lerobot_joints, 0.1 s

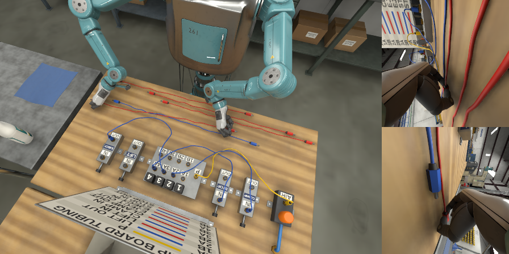R joints 80 59 -121 102 8 -75 67, 468 -466 2, 2 -74 -67, 100 3 0, 3, tips 17 33 106, 18 59 107, 6 44 69. L joints 87 18 -135 112 37 -105 98, 395 249 2, -2 74 -67, -100 -3 -1, 3, tips 17 -33 106, 18 -60 108, 6 -43 70. Torso joints 371. Base. Camera 788 177 806, -39 -14 -91, -33 94 0
{"right_j1.pos": 79.8, "right_j2.pos": 58.6, "right_j3.pos": -121.3, "right_j4.pos": 102.4, "right_j5.pos": 8.2, "right_j6.pos": -74.7, "right_j7.pos": 66.5, "right_grip.pos": 3, "right_thumb_x.pos": 17.3, "right_thumb_y.pos": 33.5, "right_thumb_z.pos": 105.7, "right_index_x.pos": 18.3, "right_index_y.pos": 58.8, "right_index_z.pos": 107.0, "right_middle_x.pos": 6.4, "right_middle_y.pos": 43.6, "right_middle_z.pos": 69.2, "left_j1.pos": 86.5, "left_j2.pos": 18.2, "left_j3.pos": -135.1, "left_j4.pos": 112.0, "left_j5.pos": 37.0, "left_j6.pos": -105.2, "left_j7.pos": 98.5, "left_grip.pos": 3, "left_thumb_x.pos": 17.2, "left_thumb_y.pos": -33.4, "left_thumb_z.pos": 105.8, "left_index_x.pos": 18.1, "left_index_y.pos": -60.0, "left_index_z.pos": 107.6, "left_middle_x.pos": 6.4, "left_middle_y.pos": -43.2, "left_middle_z.pos": 70.2, "t1.pos": 371.3, "forward.pos": 0.0, "left.pos": 0.0, "turn_left.pos": 0.0}

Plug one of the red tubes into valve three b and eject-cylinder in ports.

{"right_j1.pos": 80.1, "right_j2.pos": 59.0, "right_j3.pos": -121.3, "right_j4.pos": 102.9, "right_j5.pos": 8.4, "right_j6.pos": -74.7, "right_j7.pos": 66.0, "right_grip.pos": 0, "right_thumb_x.pos": 19.3, "right_thumb_y.pos": 50.5, "right_thumb_z.pos": 96.7, "right_index_x.pos": 21.3, "right_index_y.pos": 42.8, "right_index_z.pos": 98.0, "right_middle_x.pos": 6.4, "right_middle_y.pos": 43.6, "right_middle_z.pos": 66.2, "left_j1.pos": 86.7, "left_j2.pos": 18.2, "left_j3.pos": -134.9, "left_j4.pos": 112.4, "left_j5.pos": 37.4, "left_j6.pos": -105.3, "left_j7.pos": 98.2, "left_grip.pos": 0, "left_thumb_x.pos": 20.2, "left_thumb_y.pos": -50.4, "left_thumb_z.pos": 96.8, "left_index_x.pos": 22.1, "left_index_y.pos": -42.0, "left_index_z.pos": 97.6, "left_middle_x.pos": 6.4, "left_middle_y.pos": -43.2, "left_middle_z.pos": 67.2, "t1.pos": 371.0, "forward.pos": 0.0, "left.pos": 0.1, "turn_left.pos": 0.0}
